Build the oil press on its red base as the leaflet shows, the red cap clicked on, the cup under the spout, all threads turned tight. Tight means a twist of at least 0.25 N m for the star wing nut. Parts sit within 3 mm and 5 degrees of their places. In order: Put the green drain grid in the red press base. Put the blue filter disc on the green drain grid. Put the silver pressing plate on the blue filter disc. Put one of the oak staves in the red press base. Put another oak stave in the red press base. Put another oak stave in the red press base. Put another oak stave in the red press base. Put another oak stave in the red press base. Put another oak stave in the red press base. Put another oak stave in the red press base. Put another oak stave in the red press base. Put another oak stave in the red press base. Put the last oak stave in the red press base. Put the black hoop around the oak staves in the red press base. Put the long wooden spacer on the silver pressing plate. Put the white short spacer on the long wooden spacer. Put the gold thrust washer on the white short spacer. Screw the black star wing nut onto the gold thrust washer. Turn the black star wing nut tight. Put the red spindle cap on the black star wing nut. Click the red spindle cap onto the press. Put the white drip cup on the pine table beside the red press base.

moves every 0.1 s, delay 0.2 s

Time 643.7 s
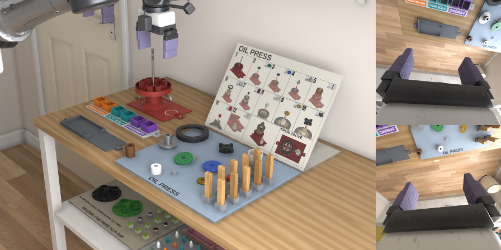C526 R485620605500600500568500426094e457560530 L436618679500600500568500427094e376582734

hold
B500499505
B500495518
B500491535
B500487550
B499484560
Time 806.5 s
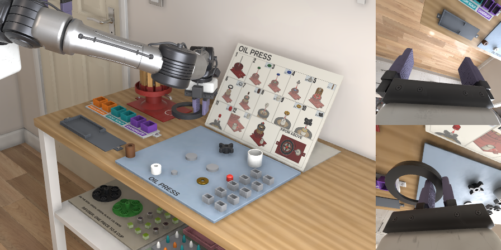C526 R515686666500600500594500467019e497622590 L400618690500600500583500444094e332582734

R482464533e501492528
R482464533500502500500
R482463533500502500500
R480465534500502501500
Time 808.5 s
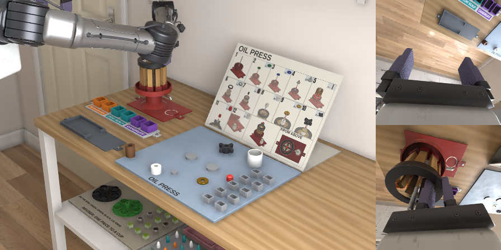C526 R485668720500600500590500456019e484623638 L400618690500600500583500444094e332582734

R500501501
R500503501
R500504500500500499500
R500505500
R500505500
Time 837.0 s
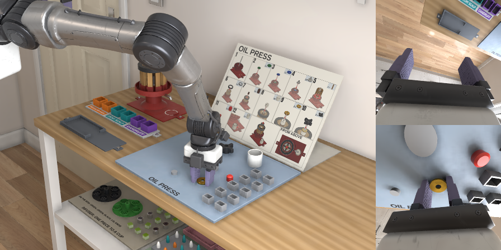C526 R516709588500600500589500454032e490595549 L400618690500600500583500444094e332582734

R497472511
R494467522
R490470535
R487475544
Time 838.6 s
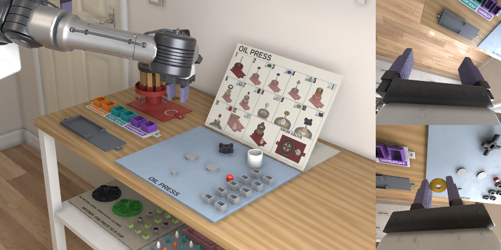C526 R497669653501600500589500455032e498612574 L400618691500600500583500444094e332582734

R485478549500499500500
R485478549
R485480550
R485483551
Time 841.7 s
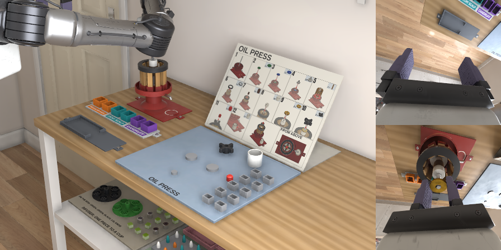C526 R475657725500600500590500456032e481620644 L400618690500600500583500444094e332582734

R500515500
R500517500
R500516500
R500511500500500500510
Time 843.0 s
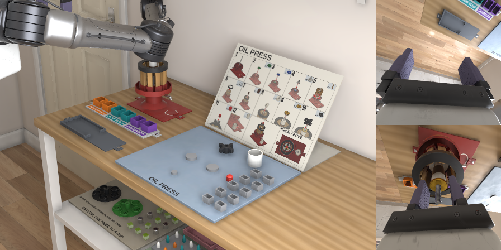C526 R475666725500600500590500456042e480624643 L400618690500600500583500444094e332582734

R501471500500494500500
R502465497500488500516
R506467491500484500500
R512475483500482500500
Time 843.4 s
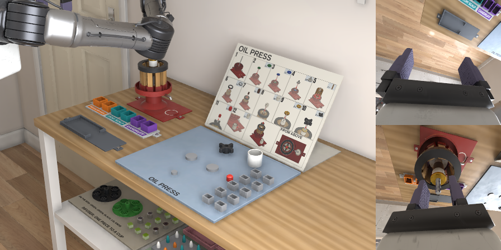C526 R475657725500600500592500462042e482619644 L400618691500600500583500444094e332582734

R517486474500482500500e517491476
R521494468500482500500e519494468
R523501464500481500500e519496464
R523506463500481500500e517500462
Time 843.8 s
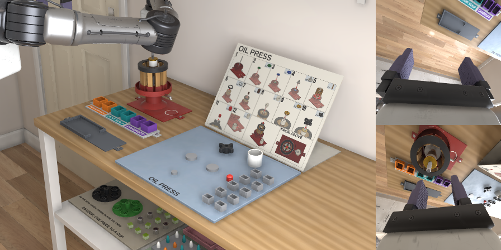C526 R481648716500600500599500487058e489615634 L400618691500600500583500444094e332582734

R523509463499481500500
R524511463500481500500
R524514464500481500500
R523517464500481500500
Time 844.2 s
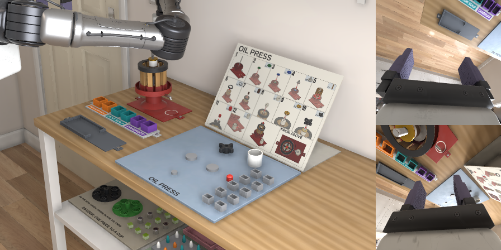C526 R491650700501600500599499516058e495615617 L400618690500600500583500444094e332582734

R522520465500482500500
R522522465499482500500
R523523465499481500500
R522524466500481500500
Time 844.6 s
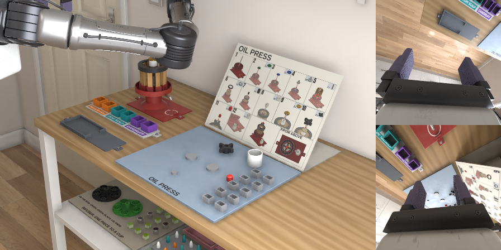C526 R501658685500600501590499543058e498616601 L400618690500600500583500444094e332582734

R522524466500481500500
R522523466500481500500
R522523466500481500500
R522524467500481500500
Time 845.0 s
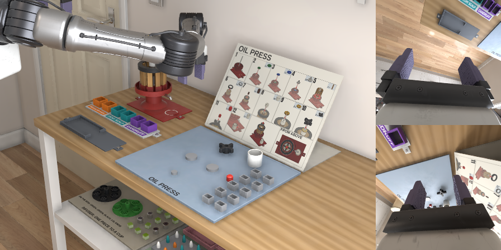C526 R511669670500600500574500567058e498616587 L400618690500600500583500444094e332582734

R521524467500481500500
R521523466500482500500
R522523466500482500500
R522524466500481500500
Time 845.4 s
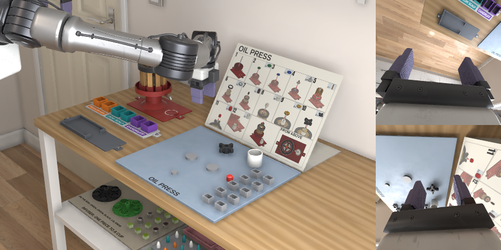C526 R520679655500600500552500585058e498614577 L400618691500600500583500444094e332582734

R521524467500481500500
R521523467500481499500
R519523470500483499500
R516523475500485500500
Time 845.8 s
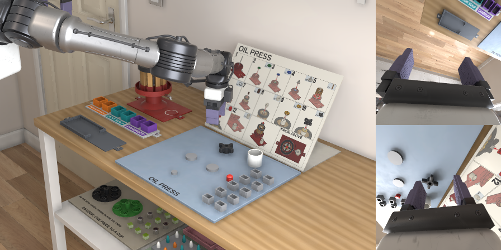C526 R530689640500600500526500596058e497614571 L400618690500600500583500444094e332582734

R510518486500488500500e500501501
R504512494500492500500
R501506499
hold
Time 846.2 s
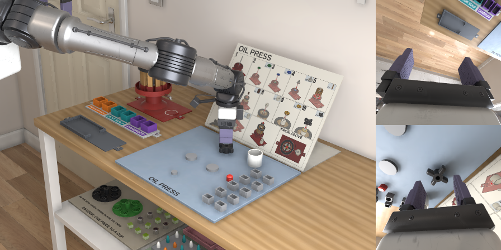C526 R536698631500600500506500600058e496614570 L400618690500600500583500444094e332582734

hold
hold
R500504500
R500510500
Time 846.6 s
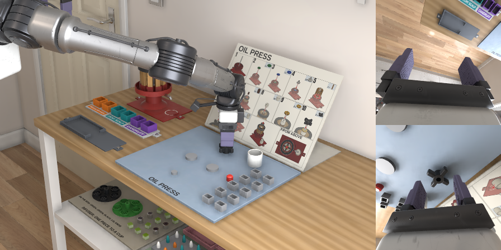C526 R536699631500600500504500600058e496615571 L400618691500600500583500444094e332582734

R500516500
R500518500
R499515500
R500511500
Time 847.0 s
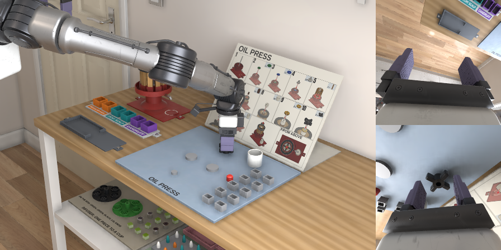C526 R536705631500600500504500600058e496618573 L400618690500600500583500444094e332582734

hold
R500502501
R500500500500500499460
R500500500500500500460
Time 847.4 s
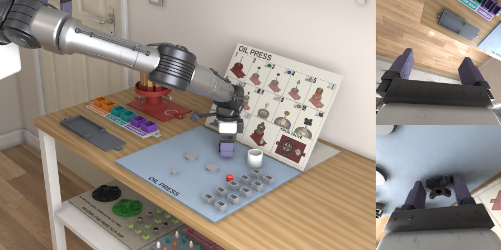C526 R536708631500600500504500600058e496619574 L400618690500600500583500444094e332582734

R500500500500500500460
hold
R500500500500500500460
R500500500500500500460
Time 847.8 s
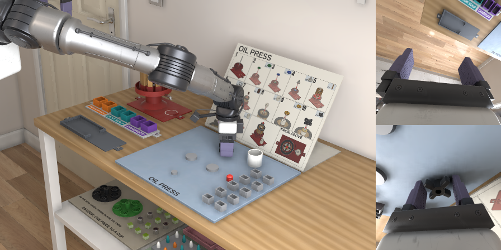C526 R536708631500600500504500600047e496619574 L400618690500600500583500444094e332582734

R500500500500500500490
R500500500500500500490
R500500500500500500490
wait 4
R500492500
R499482501500499500500
R496471507500495500500
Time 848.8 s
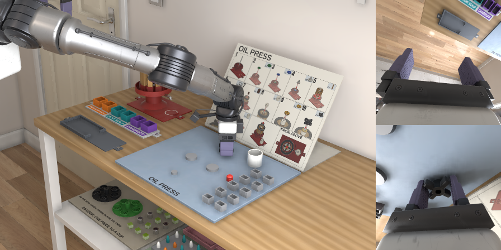C526 R536708631500600500504500600046e496619573 L400618691500600500583500444094e332582734

R491465515500491500500
R483466527500490500500
R477470536500490500500
R474472540500489501500
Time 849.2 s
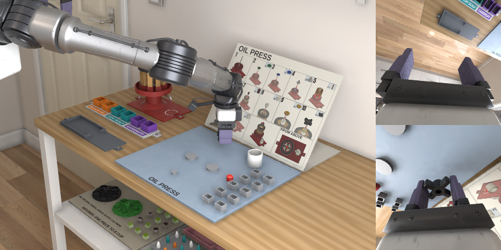C526 R533695636501600500495500600046e497614571 L400618690500600500583500444094e332582734

R475472540500488501500
R475472539500489500500
R475472539500489500500
R475472539500489500500e503500527
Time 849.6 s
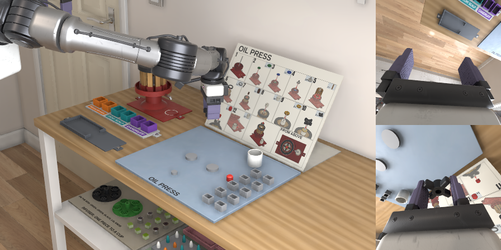C526 R522683653500600500479500598046e498615579 L400618690500600500583500444094e332582734

R474472540500489500500e502500529
R475472540500489500500e501500532
R475473540500489501500e500500534
R475473539500489501500
